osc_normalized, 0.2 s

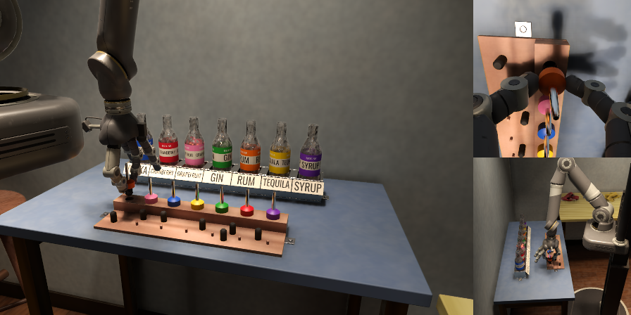R 392 113 86, 5 1 -100, 95 30 5, 26, tips 0 -26 175, 30 101 174, 0 24 177, -30 104 172. Camera -139 -516 406, 82 48 -31, 51 -86 1

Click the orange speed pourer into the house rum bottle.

[0.056, -0.055, 0.143, 0.000, 0.000, 0.000, 0.85, 0.000, 0.000, 0.000, 0.000, -0.009, 0.000, 0.000, 0.000, 0.000, 0.000, -0.006, 0.003]
